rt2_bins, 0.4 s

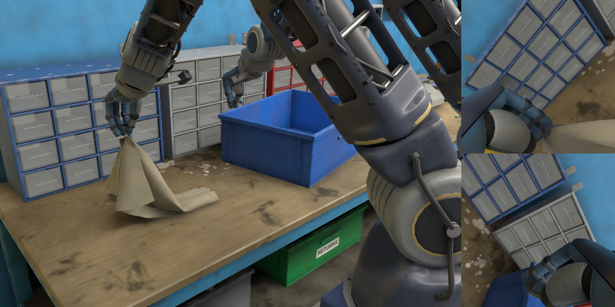R 784 -68 1121, 17 -19 -97, 98 -3 18, 0, tips 12 38 103, 19 44 106, 4 43 105, -10 42 102. L 767 232 1122, 10 -2 -99, -99 -6 -10, 0, tips 12 -41 101, 17 -46 104, 3 -45 103, -10 -43 102. Camera 27 586 1393, 71 -60 -38, -65 -76 0

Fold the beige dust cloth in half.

0 128 128 128 128 128 128 255 128 128 128 128 128 128 128 128 128 128 128 128 128 128 128 128 128 128 255 128 128 128 128 128 128 128 128 128 128 128 128
